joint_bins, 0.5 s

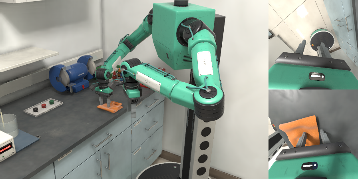R joints 23 54 -61 108 50 -74 9, 408 -291 14, -3 4 -100, 64 -76 -6, 50. L joints 40 63 -55 135 68 -96 63, 387 277 244, 0 -1 -100, -1 -100 1, 54. Torso joints 799. Base. Camera 685 1357 832, -25 -88 -39, -96 27 1

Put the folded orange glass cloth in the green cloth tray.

127 128 128 128 131 129 128 76 128 128 128 128 128 128 128 125 128 128 128 128
